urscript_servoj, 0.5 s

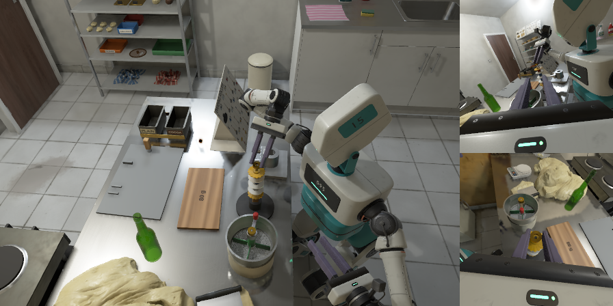R joints 127 61 -59 125 -65 93 44, 341 -159 298, 58 38 -72, 55 -83 0, 31. L joints 49 58 0 98 -32 88 -47, 361 229 328, -5 -100 -7, -98 6 -18, 32. Torso joints 199. Base. Camera 780 541 1210, -29 -63 -72, -89 45 -3
servoj([2.2096, 1.0560, -1.0349, 2.1881, -1.1342, 1.6217, 0.7751]) # right
rq_move(193) # right
servoj([0.8616, 1.0094, 0.0032, 1.7074, -0.5645, 1.5445, -0.8124]) # left
rq_move(192) # left
set_torso([0.199])
set_base([0.000, 0.000, 0.0000])

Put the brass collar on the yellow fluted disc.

servoj([2.1654, 1.1056, -1.0393, 2.2730, -1.1557, 1.5710, 0.7883]) # right
rq_move(167) # right
servoj([0.8582, 1.0093, 0.0051, 1.7081, -0.5642, 1.5446, -0.8142]) # left
set_base([0.000, 0.000, 0.0004])
